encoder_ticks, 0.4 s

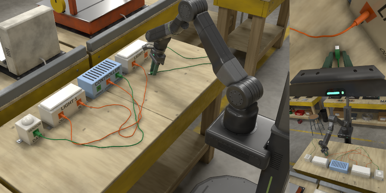R joints 13 56 67 18 53 -79, 656 -147 876, 14 22 -97, 83 -56 0, 30. Torso joints 488. Base. Camera -343 1223 1987, 49 -63 -61, -80 -60 -2
2197,2687,2812,2250,2648,1144,30,488,0,0,2048

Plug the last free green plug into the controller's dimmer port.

2197,2680,2814,2248,2651,1155,0,489,0,0,2048
